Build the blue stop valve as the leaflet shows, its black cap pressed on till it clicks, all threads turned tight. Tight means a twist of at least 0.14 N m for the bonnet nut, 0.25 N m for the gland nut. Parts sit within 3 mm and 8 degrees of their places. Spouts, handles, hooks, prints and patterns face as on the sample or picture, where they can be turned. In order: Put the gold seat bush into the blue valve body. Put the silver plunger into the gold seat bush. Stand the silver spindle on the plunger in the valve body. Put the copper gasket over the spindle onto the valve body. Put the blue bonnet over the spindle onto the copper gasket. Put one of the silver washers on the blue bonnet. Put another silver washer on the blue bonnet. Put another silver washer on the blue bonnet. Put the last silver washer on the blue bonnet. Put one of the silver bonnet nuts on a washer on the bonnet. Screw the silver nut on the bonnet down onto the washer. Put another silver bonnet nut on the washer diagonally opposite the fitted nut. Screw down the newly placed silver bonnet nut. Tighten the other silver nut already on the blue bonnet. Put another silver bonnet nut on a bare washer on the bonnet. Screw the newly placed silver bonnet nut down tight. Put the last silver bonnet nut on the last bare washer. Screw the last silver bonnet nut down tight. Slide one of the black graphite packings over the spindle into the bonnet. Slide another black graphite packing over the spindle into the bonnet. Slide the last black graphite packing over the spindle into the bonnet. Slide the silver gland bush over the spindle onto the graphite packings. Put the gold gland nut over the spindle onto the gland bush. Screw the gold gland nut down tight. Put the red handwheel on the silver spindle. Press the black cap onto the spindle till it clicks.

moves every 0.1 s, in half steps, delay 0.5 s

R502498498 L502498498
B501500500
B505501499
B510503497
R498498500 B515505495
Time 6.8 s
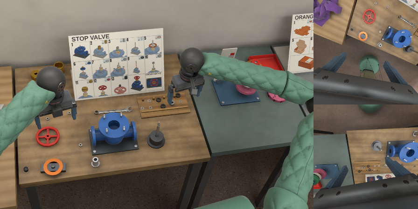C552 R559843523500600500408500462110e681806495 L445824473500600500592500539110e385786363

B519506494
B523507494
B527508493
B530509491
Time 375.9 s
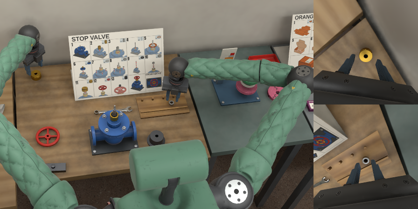C552 R557907568500600500600500491032e669810524 L397901599499600500560500580062e382818474

hold
R500496498500500500468
hold
hold
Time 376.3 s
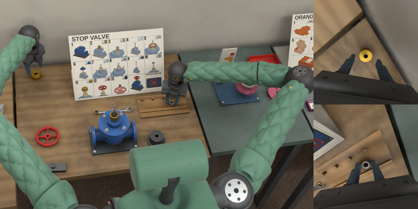C552 R557910568500600500600500491032e668811525 L397901599499600500560500580062e382818474

hold
hold
hold
hold
hold
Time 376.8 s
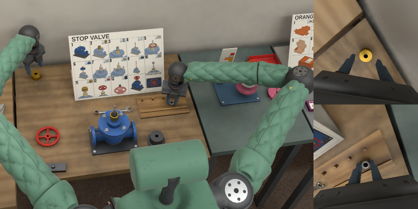C552 R557910568500600500600500491023e668811525 L397901599499600500560500580062e382818474

R498482498
R498466498
R491448491
R479438480e483476506
R462428469e471468512
R450424458e460468517
R437420448e454462520
R430418442
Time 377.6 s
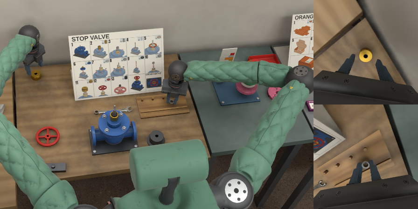C552 R556906568500600500600500491023e669809524 L397901599499600500560500580062e382818474

R421414436
R417412432
R417410432e426448522
R417412432e422444518
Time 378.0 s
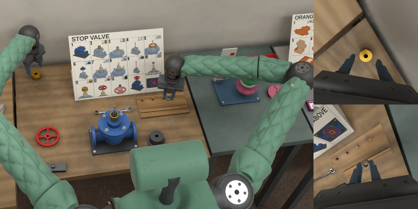C552 R546890560500600500600500491023e664801525 L397901599499600500560500580062e382818474

R418412430e419442514
R418412430e419448514
R417410432e417450513
R419412434e414452509
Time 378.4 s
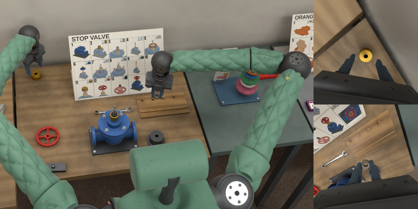C552 R532874549500600500600500491023e652790528 L397901599499600500560500580062e382818474

R425422437e420456504
R430428440
R443446451500500500500
R452458460
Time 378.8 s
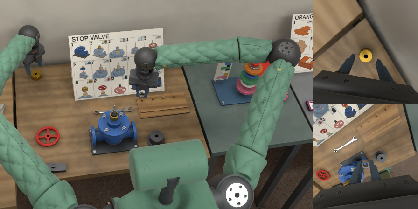C552 R513854533500600500600500491023e637777529 L397901599500600500560500580062e382818474

R466482468
R477502479
R491516489
R499520496
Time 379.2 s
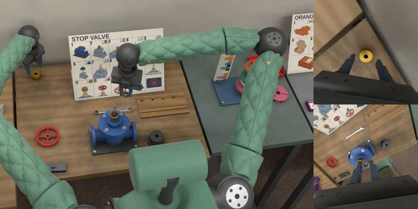C552 R499841522500600500600500491023e623767528 L397901599500600500560500580062e382818474

hold
R504502498
hold
R502498498
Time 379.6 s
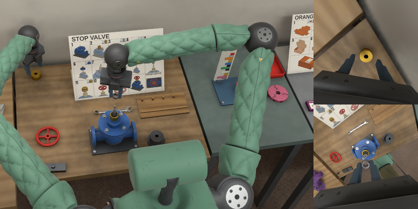C552 R492839516500600500600500491023e616765529 L397901599500600500560500580062e382818475

hold
hold
R506498499
hold
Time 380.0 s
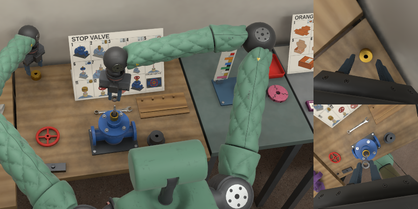C552 R492841516500600500600500491023e616766529 L397901599500600500560500580062e382818474

R506498499
hold
hold
hold
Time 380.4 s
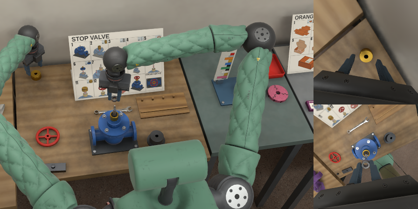C552 R492842516500600500600500491023e616766529 L397901599500600500560500580062e382818474

hold
hold
hold
hold
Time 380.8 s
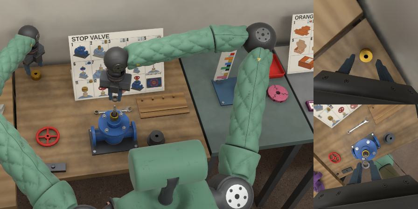C552 R493842517500600500600500491023e617766529 L397901599500600500560500580062e382818474

hold
R501496496
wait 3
R504512498
R504526498
R502536498
R502536500e488520514
R502536498
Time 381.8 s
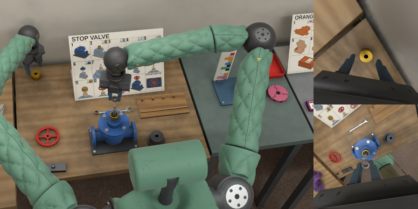C552 R493842516500600500600500491023e616766529 L397901599500600500560500580062e382818474

R504532498
R502528498
R502528500
R504532498
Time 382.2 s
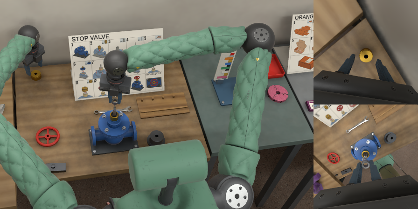C552 R493849516500600500600500491023e615768531 L397901599500600500560500580062e382818474

R504536498
R502530498
R502522500
R502514500
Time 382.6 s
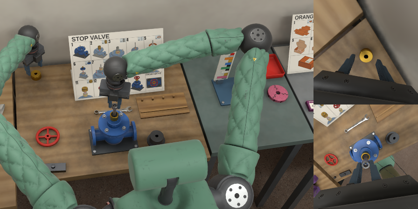C552 R492855516500600500600500491023e614771533 L397901599500600500560500580062e382818474

R504512498
R502512498
R502512498
R502516498
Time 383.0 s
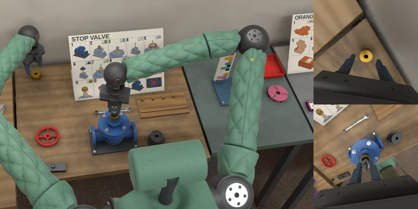C552 R493862516500600500600500491023e613774534 L397901599500600500560500580062e382818474

R502522500
R502524500
R502522500
R502518498
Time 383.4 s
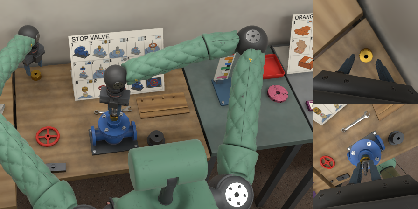C552 R493864516500600500600500491023e613775535 L397901599500600500560500580062e382818474

hold
hold
hold
hold
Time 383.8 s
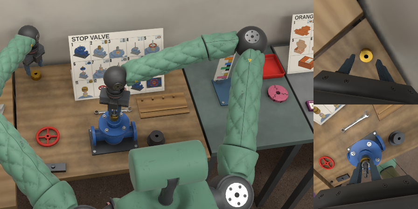C552 R493866516500600500600500491023e612776536 L397901599500600500560500580062e382818475

hold
R502510498500500500510e493508505
R502504498
R502502498
hold
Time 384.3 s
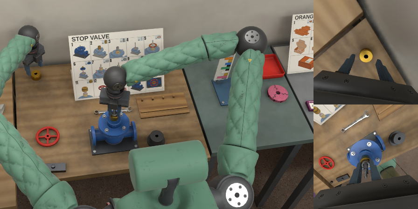C552 R493866516500600500600500491023e612776536 L397901599500600500560500580062e382818475

hold
hold
hold
hold
L504510499
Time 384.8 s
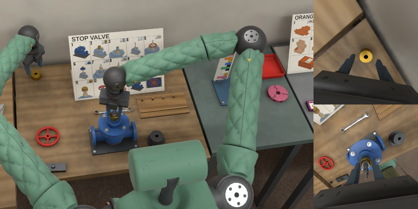C552 R493866516501600500600499491033e612775535 L397901599500600500560500580062e382818475

L506526499
L506536499
L506536497
L504532498
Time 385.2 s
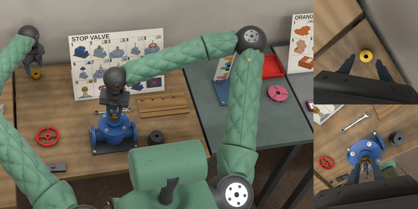C552 R493866516500600500600500491033e612775535 L397901599500600500560500580062e382818474

L502524498500500500500
L502510498
hold
hold
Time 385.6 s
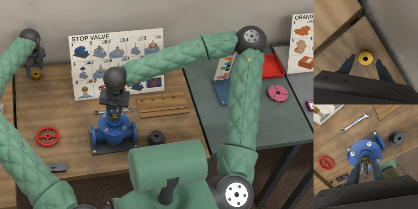C552 R493866516500600500600500491033e612775535 L398909599500600500560500580062e382822475

hold
L502498500500500500460
L502498500500500500460
L502496498500500500460
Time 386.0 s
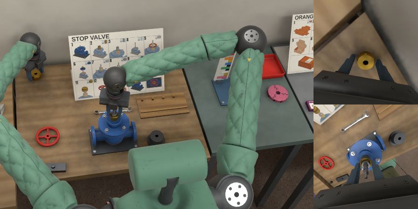C552 R493866516500600500600500491033e612775535 L398912599500600500560500580062e382824476

L502496498500500500460
L502496498500500500490
L504496498500500500490
L502496498500500500490
hold
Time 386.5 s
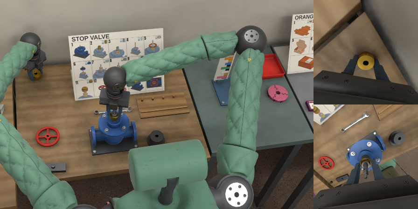C552 R493866516500600500600500491033e612775535 L398912599500600500560500580046e382824476

L502496500
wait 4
R504478499 L507478493500496500500
R504458499 L513460488500488500500
R504438498 L523448479500474500500
R504430498 L536446467500462500500e499470496
R510432501 L549444455500454500500
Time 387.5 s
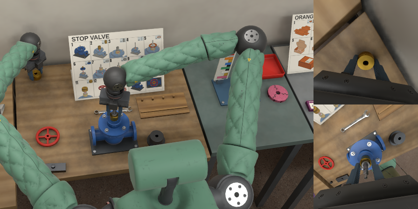C552 R493866516500600500600500491033e612775535 L398912599500600500560500580046e383824476

R523446505 L562442448500454500500
R539468509 L574440436500452500500
R554488515e550514494 L582438429500452500500
R573506521e568524493 L587434424498444498500
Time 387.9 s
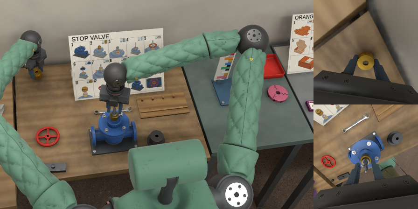C552 R493858516500600500600500491033e614771533 L401905596500600500549500587046e380818473

R588512525e584532491 L591432422498436498500
R605522529e599542487 L594430419498430498500
R615528532e608550480 L596432417500428500500e506444485
R619530535e612556474 L596432415500426500500e510442487
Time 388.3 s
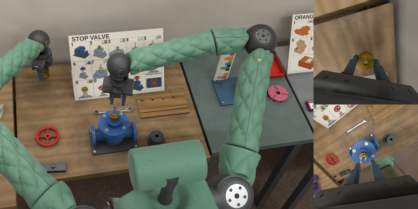C552 R498849518500600500600500491033e623770530 L414894585500600501517499599046e376807465

R619530533e609556468 L596430415498426500500e515442488
R611530532e600554465 L592432418498428498500e517446492
R603530529e592554464 L594432417500428498500e523442493
R586522525e573546468 L592432418500428498500e528440494
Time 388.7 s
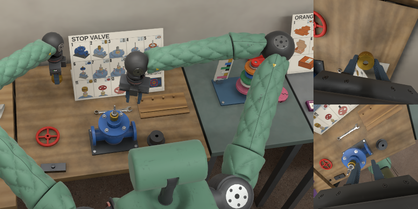C552 R516852523500600500600500491033e644776526 L432881569500600500472500596046e374795459

R573518521e559540472 L592430418500428498500e533434494
R552512513e538528481 L590432420498430498500e538434495
R533508508e521520489 L589436420498434498500e540436497
R515502504 L583440423498442500500e540440497
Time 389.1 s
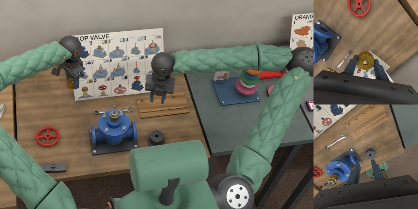C552 R540859531499600500600501491033e667787518 L451868552500600501428499570046e376781454

L576444430500452500500e540444497
L567454439500458498500e538450497
L560464446500458498500
L547476456500460500500
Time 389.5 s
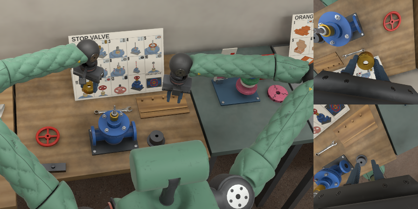C552 R554863535500600500600500491033e678793512 L470855536500600500404500526046e383766450

L536486467500462500500
L525500477500470498500
L514512484500478498500
L505520489
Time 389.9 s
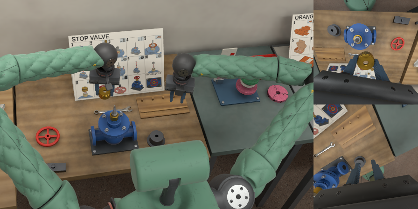C552 R555863536500600500600500491033e678793512 L487844522500600500401500488046e390754447

L501518494
L499510496500500500500
hold
hold
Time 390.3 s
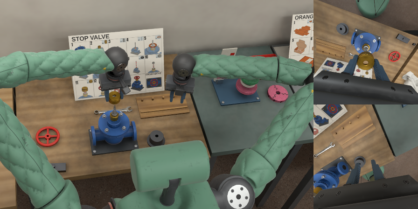C552 R555863536500600500600500491033e678793512 L493845517500600500406500467046e395749447

hold
hold
hold
R496496497 L496498497
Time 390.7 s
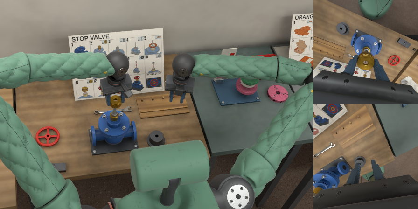C552 R555863536500600500600500491033e678793512 L493848516500600500406500465046e395750448

L494498497
hold
hold
hold
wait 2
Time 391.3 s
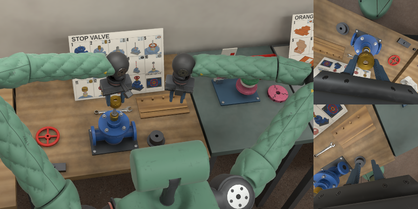C552 R555863535500600500600500491033e678793512 L493848516500600500406500465046e394750448

hold
L498510496
L498524496e507510519
L498534498
L500532498
L499530496
L499526496
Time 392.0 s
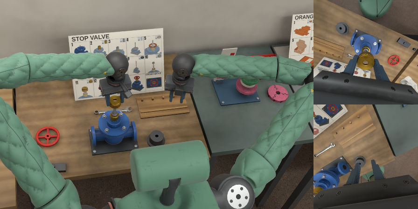C552 R555863535500600500600500491033e678793512 L493848516500600500406500465046e394750448

L498526496
L498524498
L498522498
L500520498
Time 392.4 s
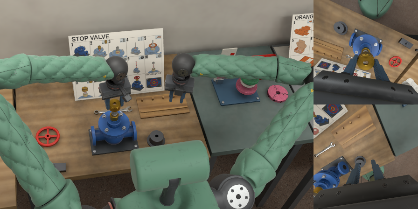C552 R555863536500600500600500491033e678793512 L493856516500600500406500465046e395752451

L499516496
L499512496
L498510496
L498508498
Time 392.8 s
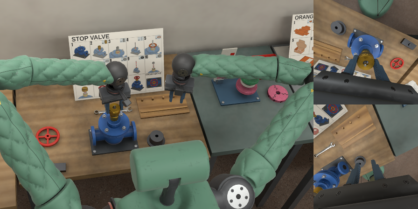C552 R555863535500600500600500491033e678793512 L492861516500600500406500465046e395754454

L498504498
L498500498
R498498498
hold
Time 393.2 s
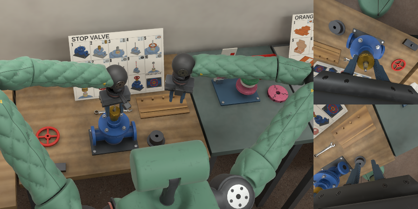C552 R555863535500600500600500491033e678793512 L493865516500600500406500465046e395756455

L498498498
hold
hold
hold
L498498498500536500504
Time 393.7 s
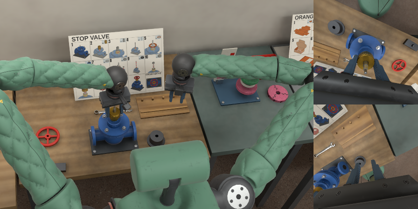C552 R555863535500600500600500491033e677793512 L493866516500600500406500465046e395756456

L498500498500576500500
L498500498500602500500e477552523
L498500498500612500500
L500500498502616500500e478552521
L500500498502614500500
L500500498500616500500e480552519
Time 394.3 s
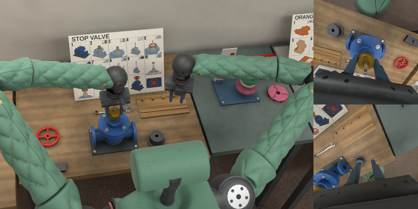C552 R555863535500600500600500491033e677793512 L493866516500600500400500498046e393760457

L500500498500618500500
L500500498502616500500e486548518
L500500498502614500500
L499500496502618500500e488546516
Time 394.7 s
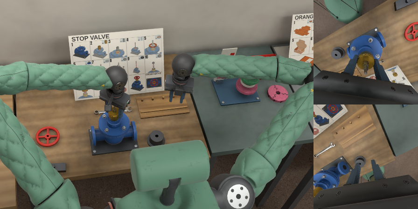C552 R555863535500600500600500491033e677793512 L493866516500600500422500563046e388769459

L499500496500616500500
L499500496500616500500e490544513
L499500496500616500500
L499500496500614500500e492540513
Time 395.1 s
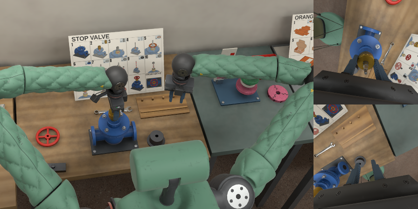C552 R555863535500600500600500491033e678793512 L493866516500600500504500600046e384777461

L499500496500616500500
L499500496500616500500e491538511
L499500496500618500500
L499500496500618500500e495536511
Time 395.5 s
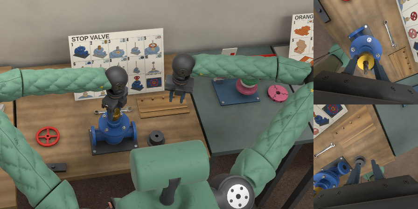C552 R555863535500600500600500491033e678793512 L493866516500600500576500565046e381785463

L498500496500612500500
L498500496500604500500e497532510
L498500496500592500500
L498500496500558500500
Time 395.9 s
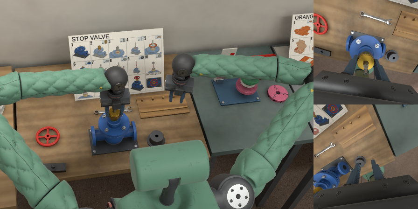C552 R555863535500600500600500491033e678793512 L493866516500600500599500489046e379792464

L498500496500526500500
hold
hold
L498496498500500500500
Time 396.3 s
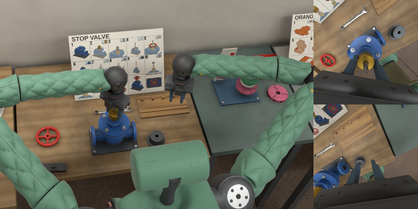C552 R555863535500600500600500491033e678793512 L493866516500600500569500428046e378797465

hold
hold
hold
L498496498500500500500
hold
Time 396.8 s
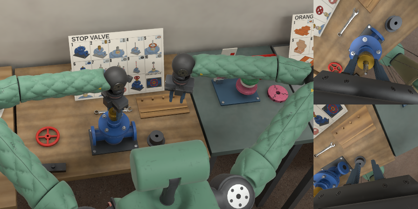C552 R555863535500600500600500491033e678793512 L493866516500600500565500424046e378798465

hold
hold
L498496498500492500510
L498500496500456500509
L499500496500418500500e506488503
